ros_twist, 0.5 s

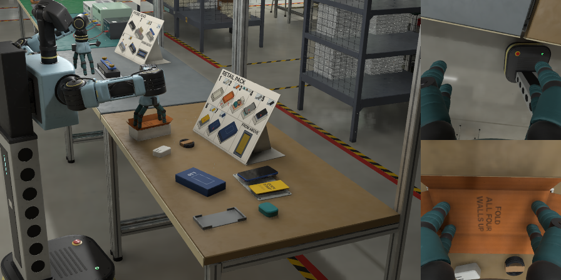R 436 -75 60, 0 0 -100, 100 6 0, 106, tips 18 -61 131, 19 61 130, -19 61 131, -19 -61 131. L 327 387 198, 0 0 -100, 0 -100 0, 112, tips 19 66 131, 19 -66 131, -19 -66 131, -19 66 131. Base. Camera -647 -2248 962, 50 78 -38, 84 -54 1

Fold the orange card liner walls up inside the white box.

right_twist: {linear: {x: 0.006, y: 0.001, z: 0.040}, angular: {x: 0.01, y: 0.00, z: 0.01}}
right_gripper: {position: 0.090}
right_thumb: {thumb_x: 0.000, thumb_y: 0.000, thumb_z: 0.000}
right_index: {index_x: 0.000, index_y: -0.002, index_z: 0.000}
right_middle: {middle_x: 0.000, middle_y: 0.000, middle_z: 0.000}
right_ring: {ring_x: 0.000, ring_y: 0.000, ring_z: 0.002}
left_twist: {linear: {x: 0.003, y: 0.000, z: -0.001}, angular: {x: 0.00, y: 0.00, z: 0.00}}
left_gripper: {position: 0.112}
left_thumb: {thumb_x: 0.000, thumb_y: 0.000, thumb_z: 0.000}
left_index: {index_x: 0.000, index_y: 0.000, index_z: 0.000}
left_middle: {middle_x: 0.000, middle_y: 0.000, middle_z: 0.000}
left_ring: {ring_x: 0.000, ring_y: 0.000, ring_z: 0.000}
cmd_vel: {linear: {x: 0.000, y: 0.000}, angular: {z: 0.000}}
